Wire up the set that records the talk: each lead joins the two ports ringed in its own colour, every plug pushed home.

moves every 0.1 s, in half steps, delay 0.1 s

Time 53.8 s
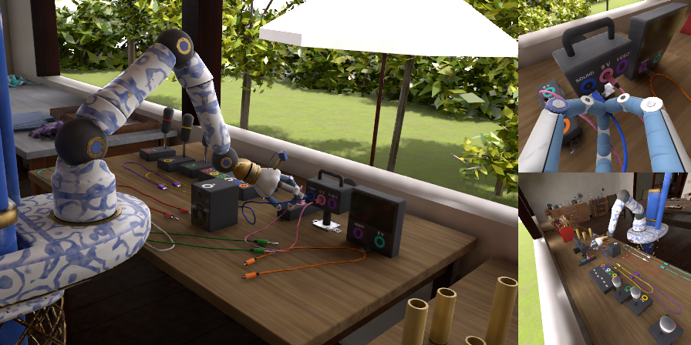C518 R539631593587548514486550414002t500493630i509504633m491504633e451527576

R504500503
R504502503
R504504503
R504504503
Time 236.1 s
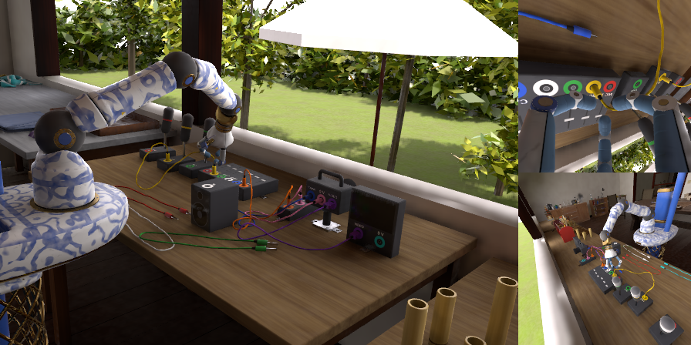C518 R469627677477587544464450579027t500478632i518511632m482511632e452538582

R482504453488534524500
R480512454486540528500
R481520456485542531500
R484532461485542531500
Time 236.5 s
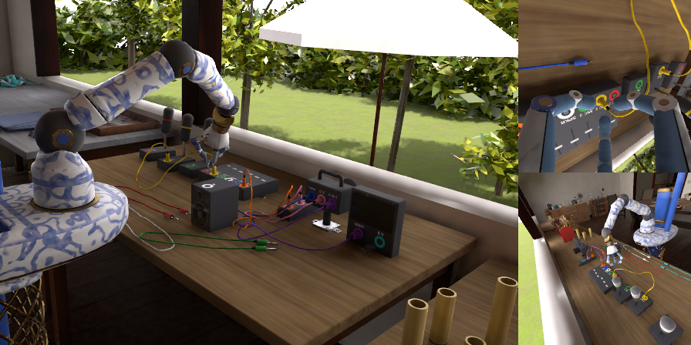C518 R464628667472586543497454589027t500478632i518511632m482511632e452533576

R487538468484540529500
R490540478485534526500
R493544483488528520500
R496546488491520514500
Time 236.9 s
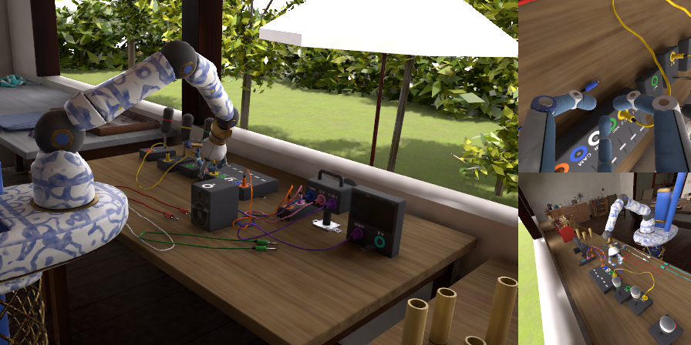C518 R462637660467584542532468589027t500478632i518511632m482511632e454536576

R498544492493512508500
R497540495
R499526498
R499512498
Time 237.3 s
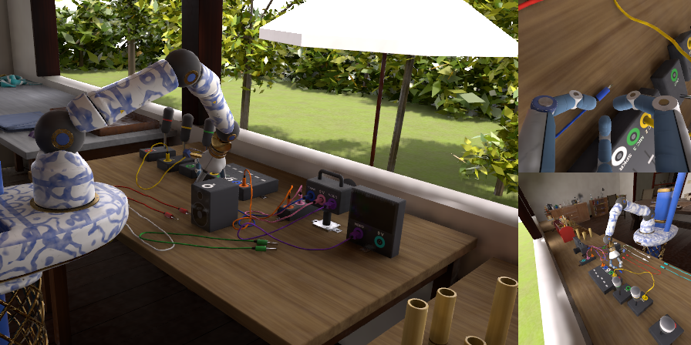C518 R461646659465584541540473588027t500478632i518511632m482511632e456541577

R500502500
hold
hold
hold
R497506504501498502500
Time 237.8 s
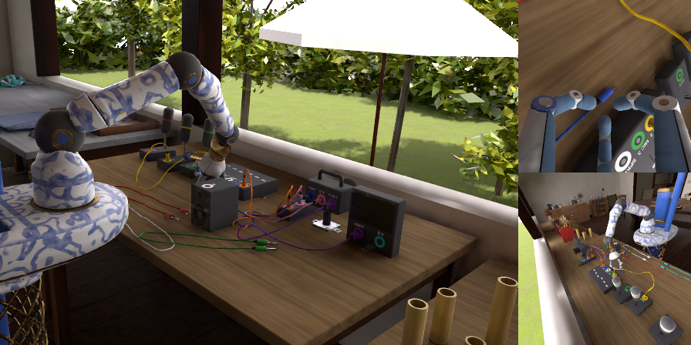C518 R461647659466584542540473588027t500478632i518511632m482511632e456541577

R495516507501494502500
R493520508500492500500
R492518506500494500500
R496516505500496500500
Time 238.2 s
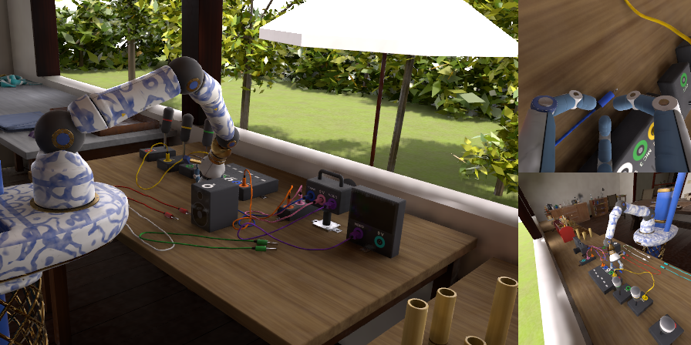C518 R460651660463584540536473589027t500478632i518511632m482511632e457545579

R499516503
R498514501
R500512500
R500508500
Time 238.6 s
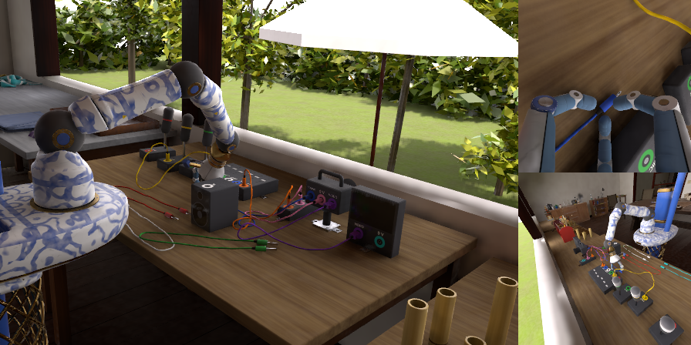C518 R460653661462584540535473590027t500479632i518511632m482511632e458547580

hold
Rt500499501m499499501
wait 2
Rt500499502
R501504502t500502501i498498500m501498500
Rt500505501i496497501m503497501
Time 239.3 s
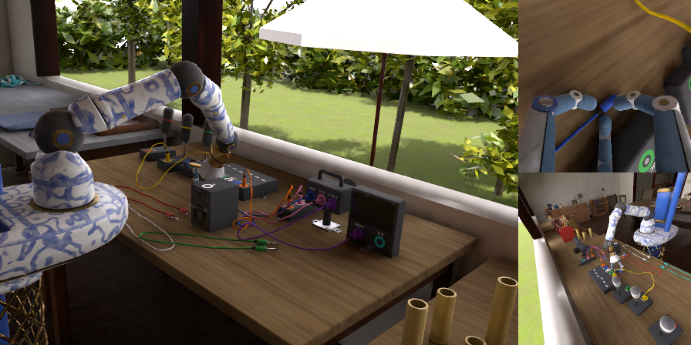C518 R460653661463584539535474590027t500479632i518511632m482511632e457547581

Ri496497500m504497500
Rt500504500i496498500m504497500
Rt500504500i495497500m504497500
Rt500504500m504497500
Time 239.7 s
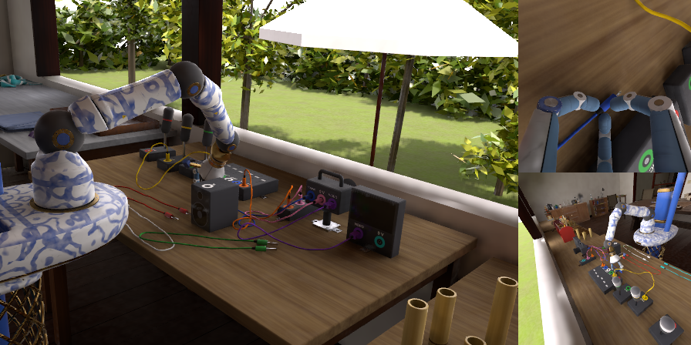C518 R460653661463584539535474590016t500484633i514508633m486508632e457547581

Rt500504500i496497500m504497500
Rt500504500i500500499m504498500
R500504500t500500499i499500499m501500499
Rt500503497i495497497m505497496
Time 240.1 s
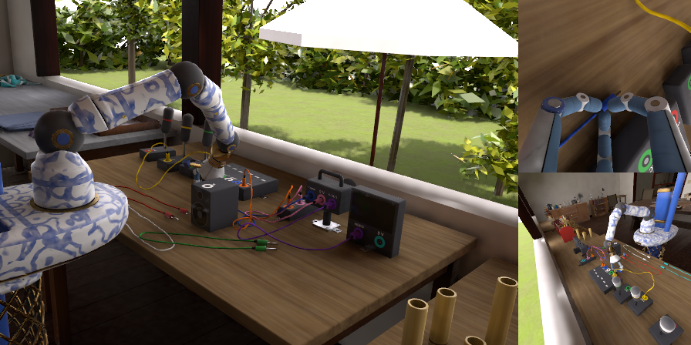C518 R460654661463584540535473590010t500488633i512507632m489506633e458548580

R498500501
R500490500m504497497
R500478500i498499500
R500468500t500504498i499500500m504497497
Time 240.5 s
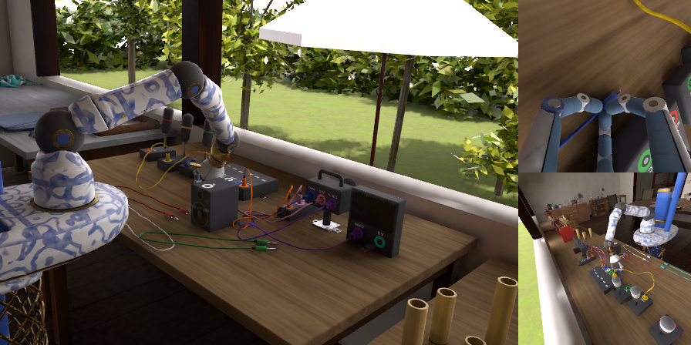C518 R460652661463584540535473590005t500488632i508504630m491506632e457546580

R500464500i499499500m504496497
R500468500t500505497i498499499m505495496
R500474500t500505497i497498499m506494495
Rt500506497
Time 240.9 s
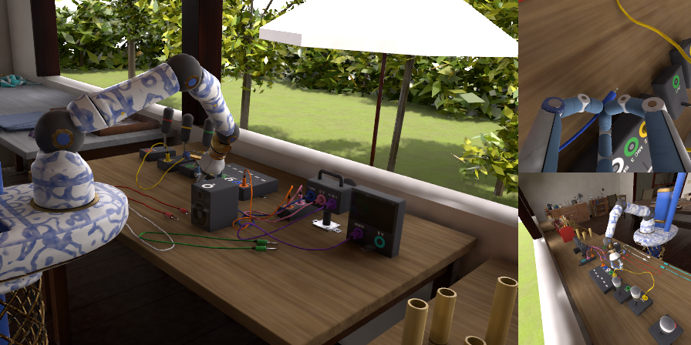C518 R460645661463584540535473590005t500489632i508504630m491506632e456541579

R498496501t500505497i495497497m507496495
hold
R500498500
hold
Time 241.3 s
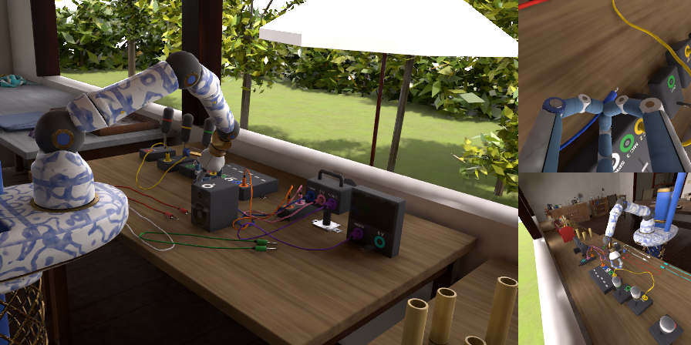C518 R460644661463584540535473590002t500490632i505503629m492506632e455541579

hold
hold
R502482499499500498500
R506466499497498495500
R512462501492498486500
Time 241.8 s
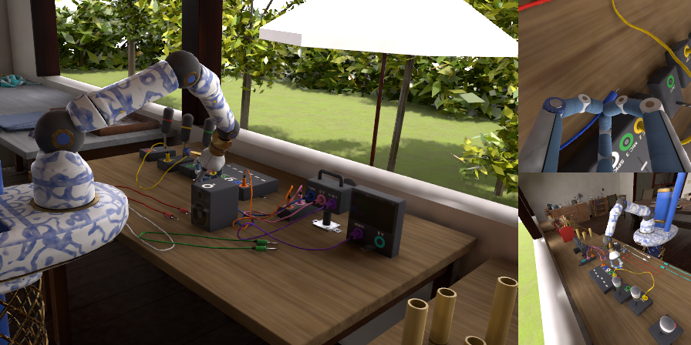C518 R460641661464584539535473590002t500490632i505503629m492506632e454538579

R516464500486498478500
R519464501479498470500
R524462503473498462500t500506497i496498498m508494494
R527462504468496458500t500507496i495497497m509494493
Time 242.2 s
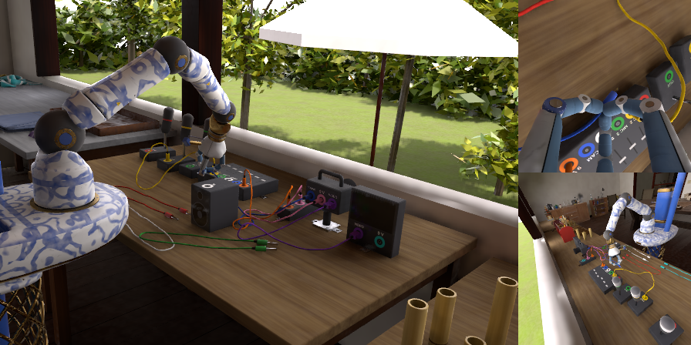C518 R465634661480594528528478593002t500490632i505503629m492506632e442529586

R527460504466496453500t500508495i494497496m510493492
R527462504465496451500m511493492
R528464505463496452500i493496496
R530466505460496451500
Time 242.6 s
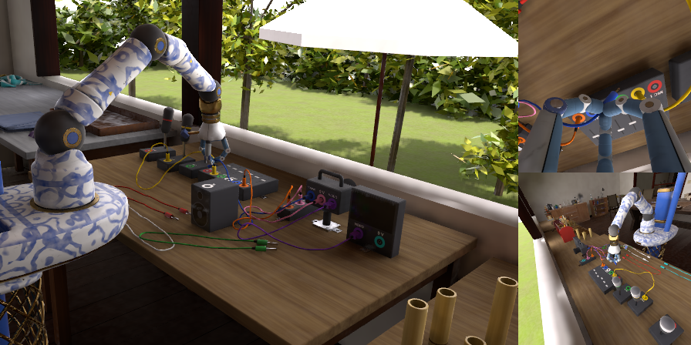C518 R472626661513599503520494598002t500490632i505503629m492506633e425527598

R529468503458496452500
R530466505460496455500
R534468504461496457500
R542478502464498463500
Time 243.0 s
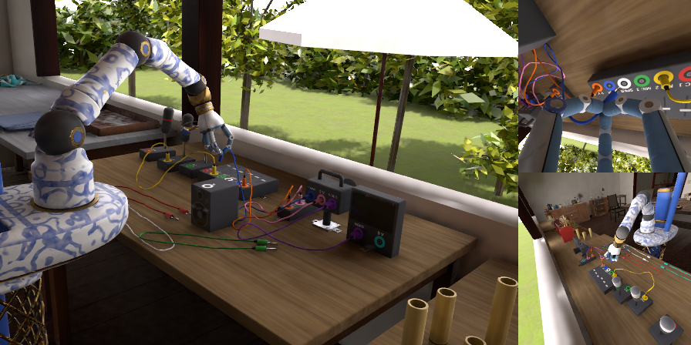C518 R480618661545586477518516597001t500490633i505503630m492506633e415536610

R546494501472500469500
R538532500484500483500
R527564499
R515560499t500508495i494497496m510493492
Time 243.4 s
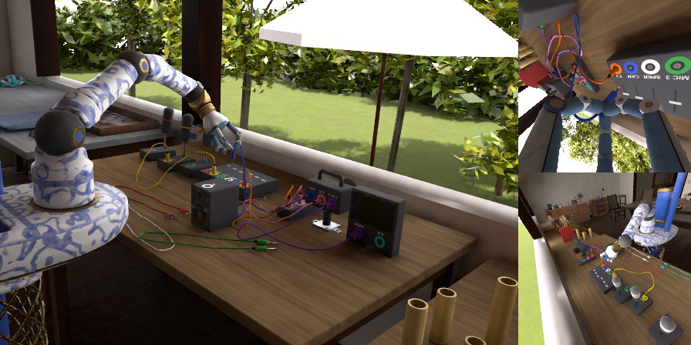C518 R489620661559572464522529593001t500490633i505503630m492506633e416550616

R504544500499498498500t500506496i496498498m508494494
R500522500
hold
hold
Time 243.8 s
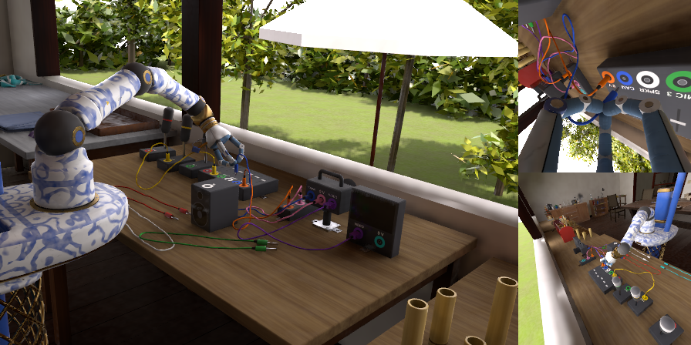C518 R490629661560571463522529593001t500490633i505503630m492506633e416554617

hold
hold
R500506500
R499514498499500498500
R499516498497500499500
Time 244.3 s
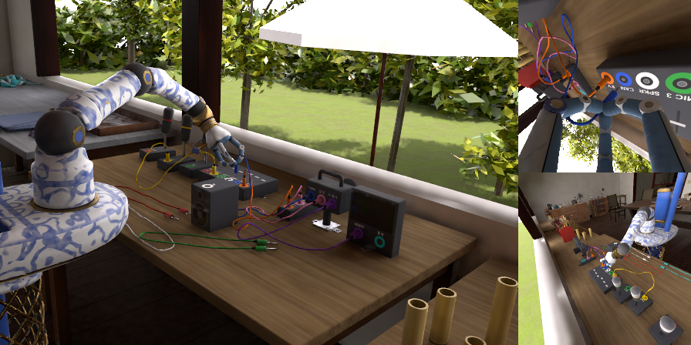C518 R490630660560571463522530593001t500490633i505503630m492506633e416554617

R499512498497500499500
R499508498
hold
hold
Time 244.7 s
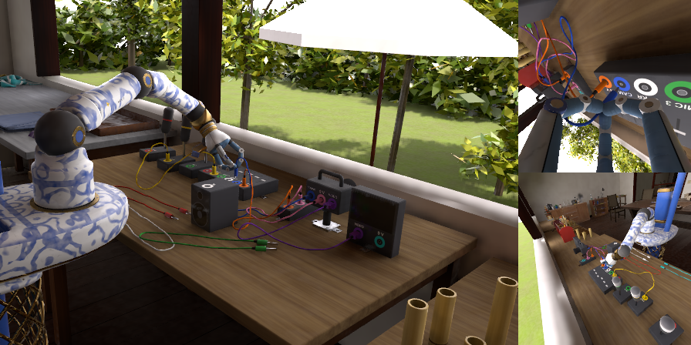C518 R490632660560570462522531593001t500490633i505503630m492506633e416556618

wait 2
R498504501
R496508502
R498508501
R500506500
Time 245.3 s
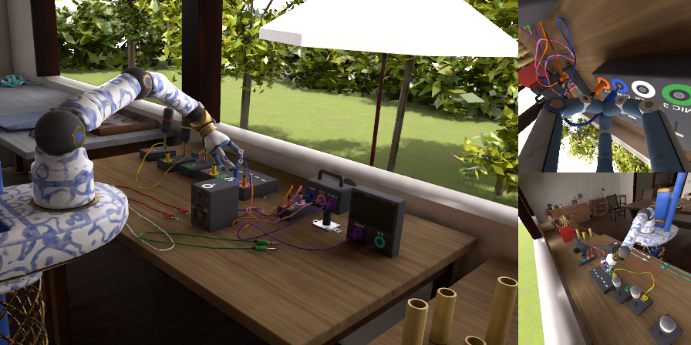C518 R489633661560570462522531593001t500490633i505503630m492506633e416557618

R502504499
R504504500
R506504499
R504504500
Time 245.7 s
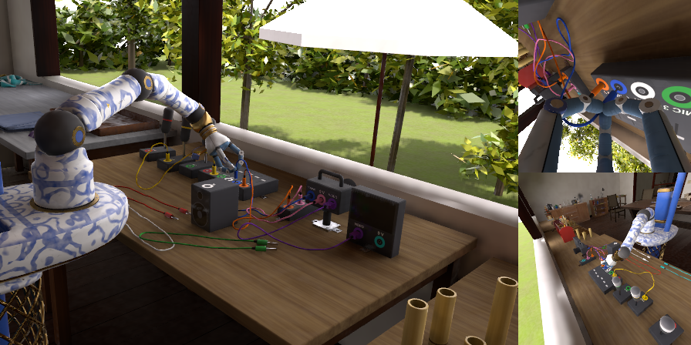C518 R490634660560570462522531593001t500490633i505503630m492506633e417558618

R502504499
R498506501
R498508501
R497510499t500507496i495497497m509494493
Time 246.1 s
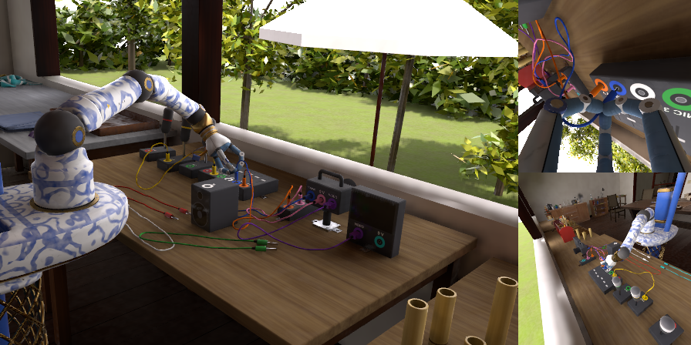C518 R490635661560570462522531593002t500490633i505503630m492506633e417559618

Rt500508495i494497496m510493492
R500506500i493496495m511493491
Rt500509494
hold
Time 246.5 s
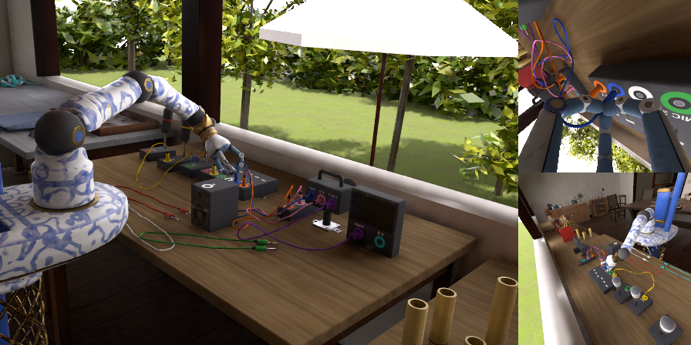C518 R490636660560570462522531593001t500490633i505503630m492506633e417559618

R500502500501500502500
R502504499504500507500
R504504498507500512500
R503504496511500517500
R504506495513500520500
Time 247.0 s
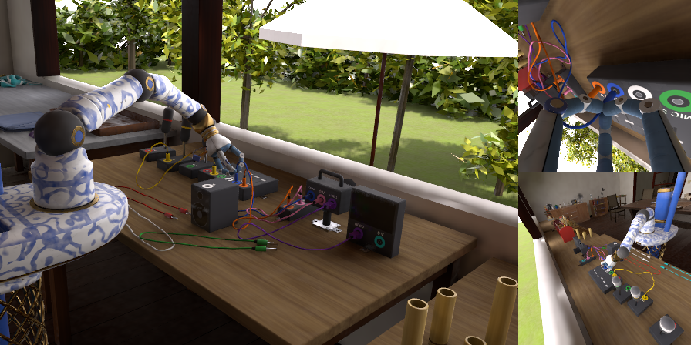C518 R490636660556575465520528594001t500490633i505503630m492506633e420556617

R504506498513500520500
R504506498510500519500
R504512498508500514500
R502518499505500509500
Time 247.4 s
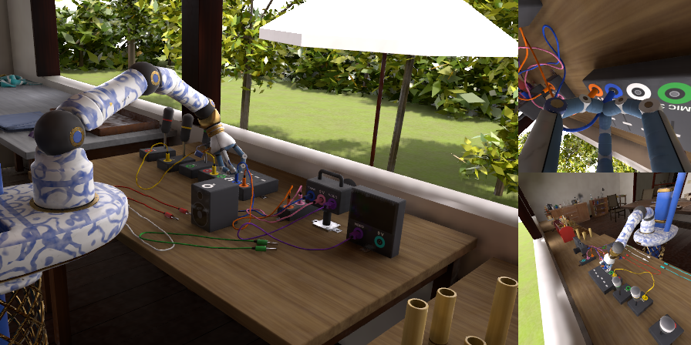C518 R490637660545585472517523596002t500490633i505503630m492506633e424552613

R502526499503500505500
R502534499
R502538499
R503544496
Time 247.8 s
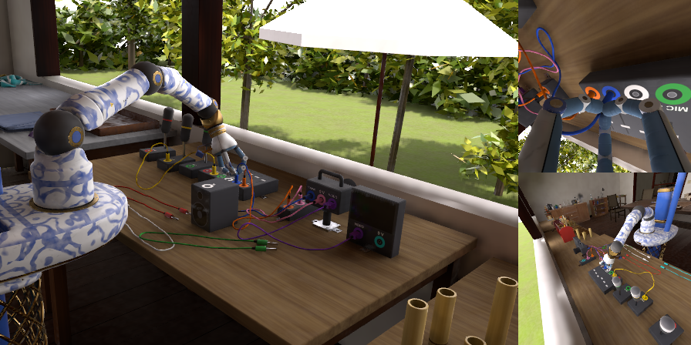C518 R490638661543586474516521596002t500489632i505502629m491505632e425553613

R503552496
R503556496t500507498i497499500m509495496
R503556496t500506500i499500502m507496498
R505506504500500500500
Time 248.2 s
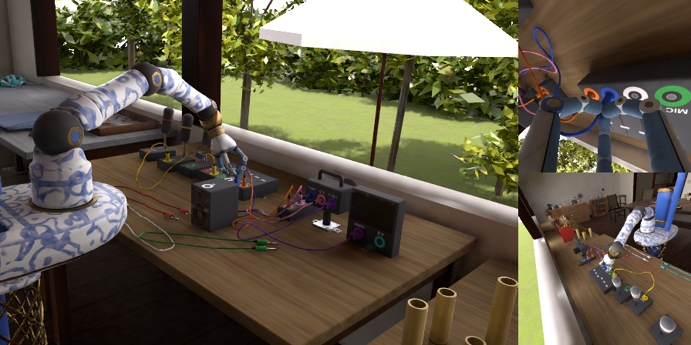C518 R490639661544586474516520597003t500488629i504502627m489505630e425553613

hold
hold
hold
hold
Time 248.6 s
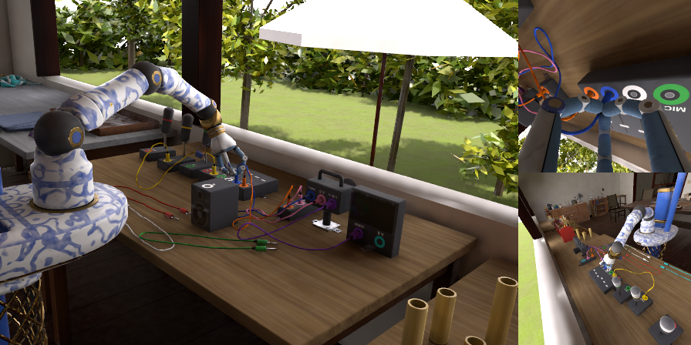C518 R490638661544586474517520597003t500489632i504502630m490505633e424552613

R505508502
R504508500
R504506500
R502504499
R502504499
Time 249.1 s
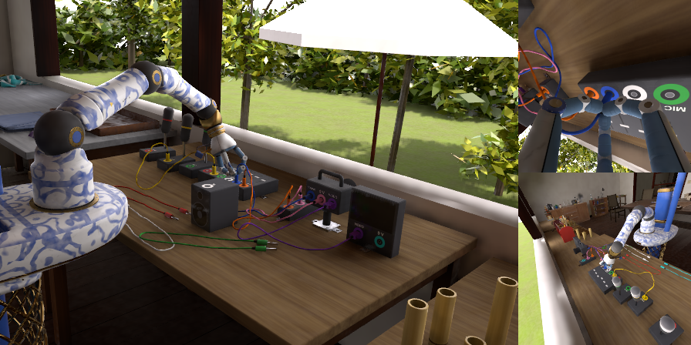C518 R490638661544586474517520596002t500489632i504503630m490506633e424551613

R502504499t500506498i498499499m508495495
R502506499t500506497i497498498m509494494
R503508501
R503510501t500507496i496497497m510493493
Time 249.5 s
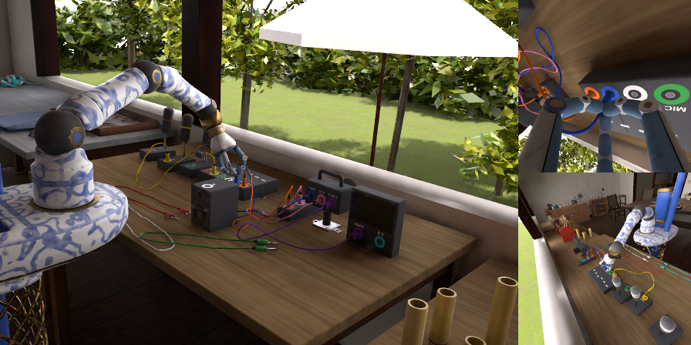C518 R490638661544586474517520597002t500490632i504503630m491506633e424551613

Rt500508496i495497496m511493492
hold
Rt500509495i494496495m512492491
hold
R502504499t500507496i496498497m510493493
R502500499t500506497i498498498m509494494
R502494499t500505497i499499499m508495495
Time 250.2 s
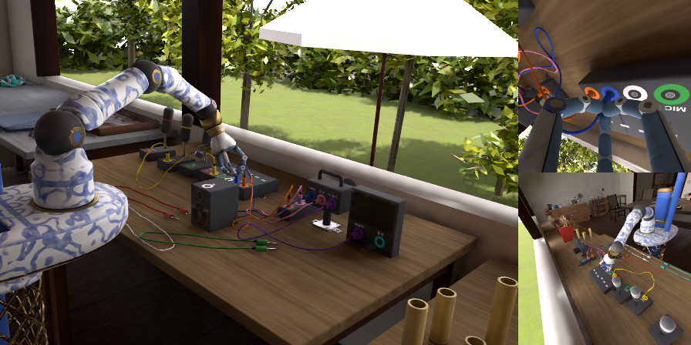C518 R490638661544586474517520597002t500490633i504503630m491506633e424551613

R502490499t500504498i500499500m506496496
R500490500t500503498i501500500m504496497
R500494500i499500500m504496497
hold
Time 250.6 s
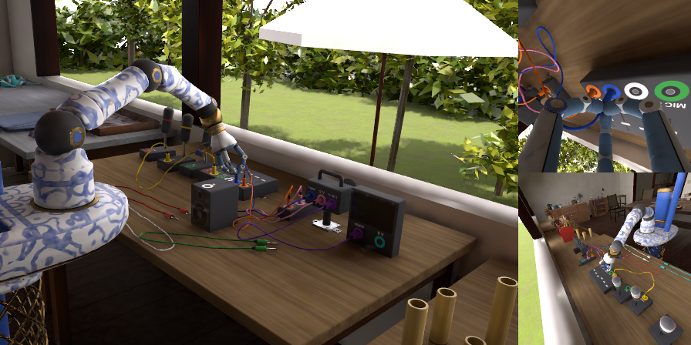C518 R490637661544586474516520597002t500490633i506503631m492506633e424550613

Ri499500500m503496497
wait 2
Rt500502499i500501500
Rt500500499i503502500m500498498
Rt500496500i506504501m496501499
Rt500494500i508504502m494502500
Rm494502500
hold
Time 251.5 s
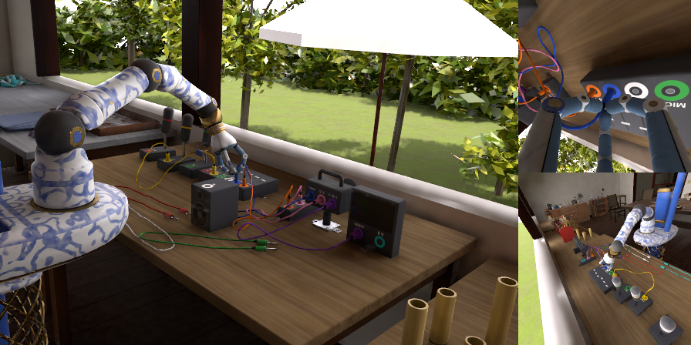C518 R490636661544586474516520597012t500486633i512507632m489507633e424550613

Ri501501500
hold
R497494499t500496500i503502500m497502500
R491478496t500494500i505503500m495503500
R480464488498498501500t500495500
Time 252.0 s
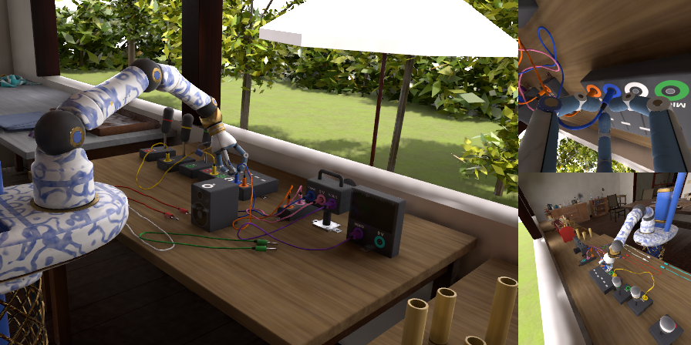C518 R490636660544586474516520597019t500482633i515509633m485509633e423548612

R464462476495492503500
R452468462489486506500
R446478450484478508500
R441490441482472512500
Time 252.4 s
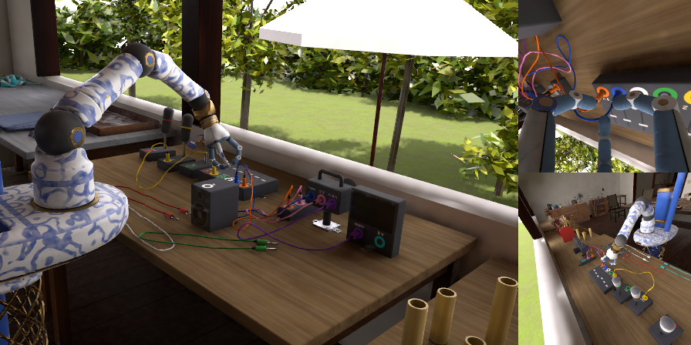C518 R481628654544586474507526596027t500478633i518511633m481511633e417534607

R437498434476464515500
R434504431472458515500
R433508429469456519500
R434512431469456519500
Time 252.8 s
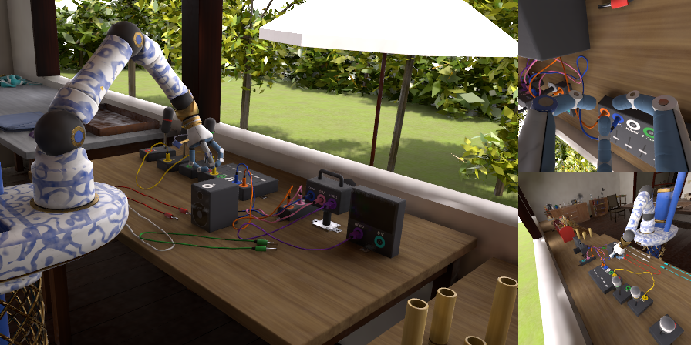C518 R467628639544585471476542588028t500478633i519511633m481511633e412521600

R437520434471458518500
R442528438473462517500
R451540447477468517500
R459548456482474514500
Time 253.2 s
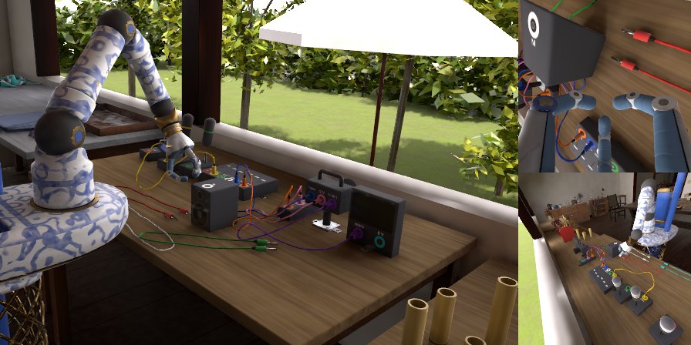C518 R454633625543584467446553565028t500478633i519511633m481511633e409517597

R470554469487482509500
R481554481491488505500
R490546490
R495532496
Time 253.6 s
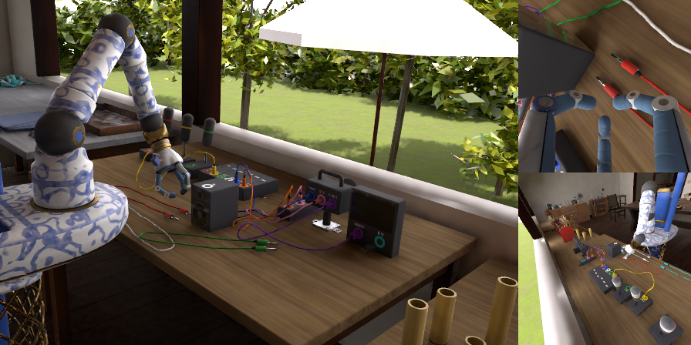C518 R448645618542584465435555553028t500478633i519511633m481511633e409522602

R499514498
R500502500501500502500
hold
hold
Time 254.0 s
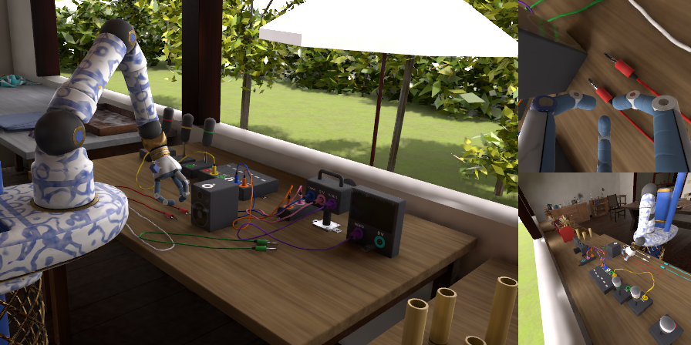C518 R448648618542584465435554553028t500478633i519511633m481511633e409523603

R500500500
hold
hold
R503506496500504500500
R505514493500508500500
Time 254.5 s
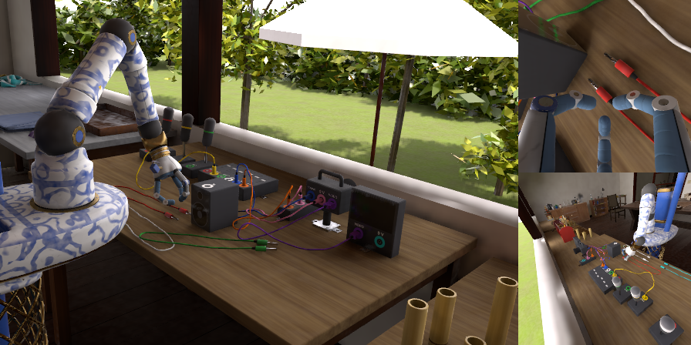C518 R448648618541584465436554554028t500478633i519511633m481511633e409524603

R505518493500508500500
R503518494499508498500
R502516495
R501514497500502500500
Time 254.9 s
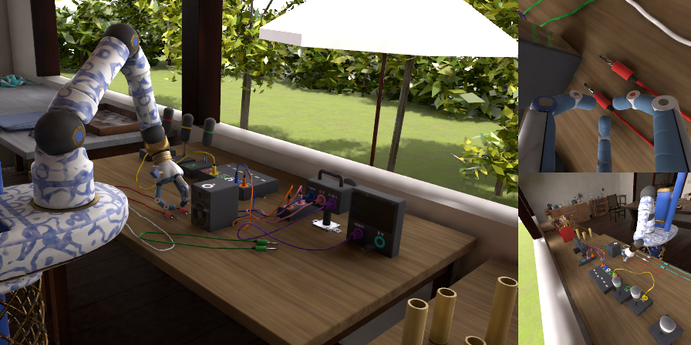C518 R449652616540584462439555557028t500478633i519511633m481511633e410527606

R501514497
R500512500
R500508500
hold
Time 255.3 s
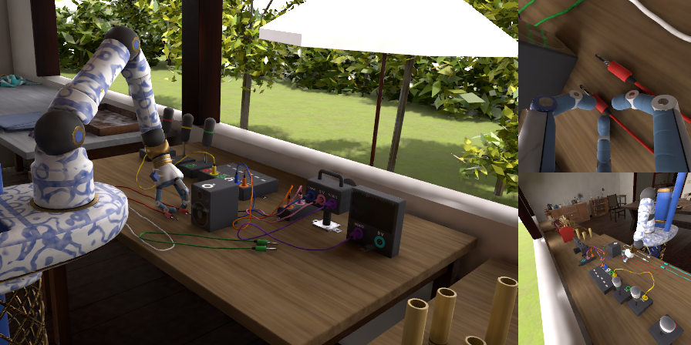C518 R449654616539584462439554558026t500478633i518509632m481509632e411528606

Rm500502501
Ri500503501
Rm501503502
Ri500504502
R504506498t500503500i498502501m502502501
Rt500506500i496500501m504499501
R504506498i496499501m504499501
Rt500505500i495499501m504499501
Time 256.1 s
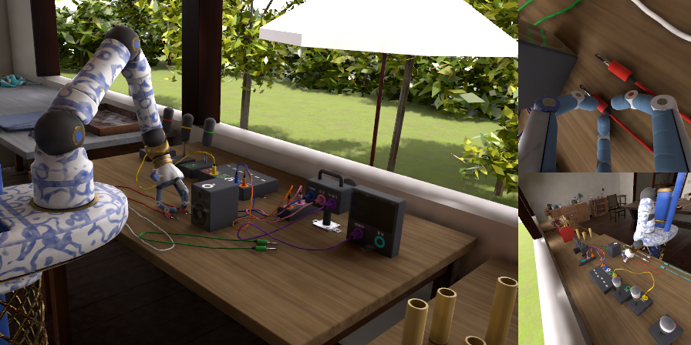C518 R449654616539584463439554558020t500482633i517508633m484508633e411528606

Rt500499500i495499500m505499500
Ri495498500m505498500
Ri495498500m505498500
Ri495498500m500501500
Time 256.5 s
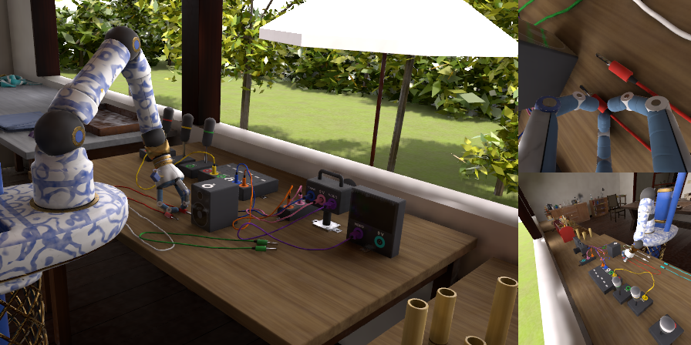C518 R449654616540584462439554558014t500482632i512505633m488506633e411529606

Ri495498500
Rt500501500i499501499m502500499
Rt500504498i496499496m506498497
Rm507498497
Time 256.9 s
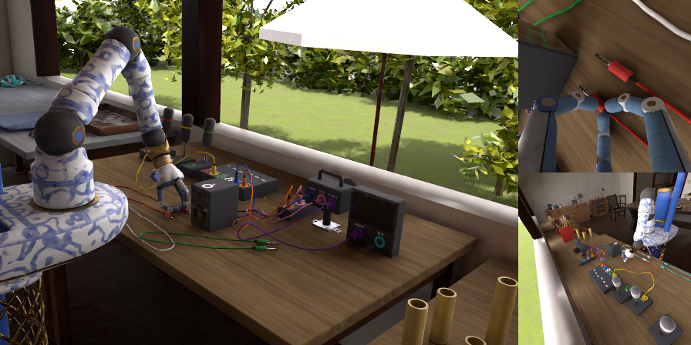C518 R449654616540584463439555558013t500482632i510505632m488505633e411529607

R502502499i496498497
R502492499t500502500
R501478497
R499468498t500502500i495498498m505498498
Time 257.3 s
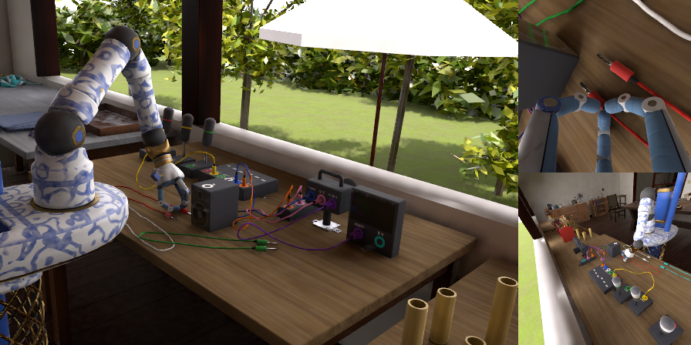C518 R449652616540584462439555558008t500485631i509504632m491504632e411527605

R500464500t500503499i493498497m506498497
R500468500t500503499i492497496m507497496
R500476500t500503499i491497495m508497495
R500486500t500503499i491496494m509496494
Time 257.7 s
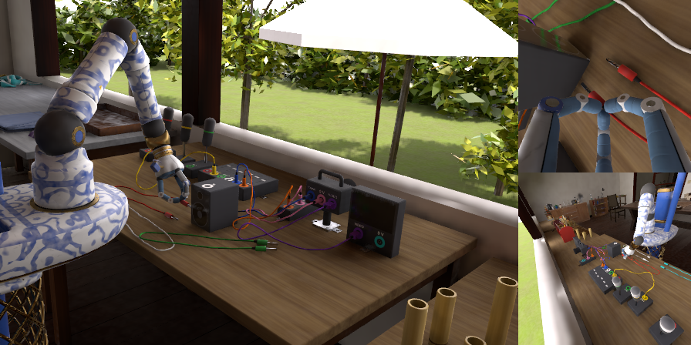C518 R449645616540584463439555557006t500487630i508503633m491504632e410522602

Rt500504498i490496493m510496493
Ri489495492m511495492
Rt500503499i488496492m512496492
hold
